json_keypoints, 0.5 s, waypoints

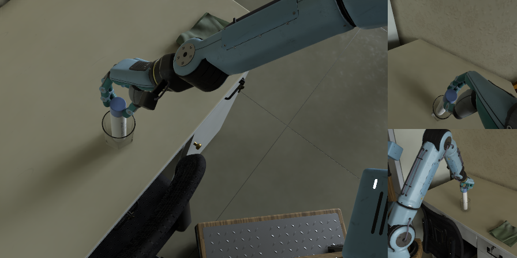R 496 534 919, -20 22 -95, 69 72 2, 25, tips 17 27 124, 24 68 125, 6 67 124, -10 43 56, -22 42 51. Camera 90 551 1750, 37 -18 -91, -13 -98 14
{"arm": {"points": [519.7, 507.6, 1033.9, 480.3, 517.8, 918.8, 511.5, 550.4, 919.8], "thumb": [16.6, 27.0, 124.3], "index": [24.1, 67.6, 125.3], "middle": [5.6, 66.8, 124.3], "ring": [-9.9, 43.1, 55.9], "little": [-21.9, 41.7, 50.6]}}

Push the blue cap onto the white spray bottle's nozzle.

{"arm": {"points": [519.7, 507.6, 1033.9, 477.0, 514.2, 918.6, 514.9, 553.9, 919.9], "thumb": [16.6, 20.5, 124.5], "index": [24.1, 73.6, 125.4], "middle": [5.6, 73.1, 124.5], "ring": [-10.0, 42.3, 56.9], "little": [-21.7, 41.3, 51.6]}}
